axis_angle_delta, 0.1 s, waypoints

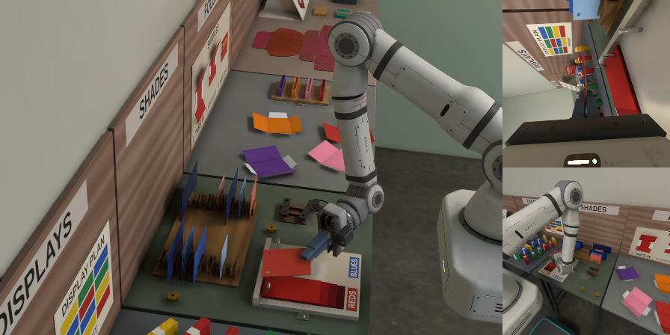R 449 77 95, 50 84 -23, -14 -19 -97, 2. Base. Camera 413 1366 1067, 11 -85 -51, -99 -16 5

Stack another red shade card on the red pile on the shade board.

position: -0.7 0.6 -1.2; rotation: 0.48 0.62 -0.63 9.8; gripper: 0.0
base: 0.0 0.0 0.0
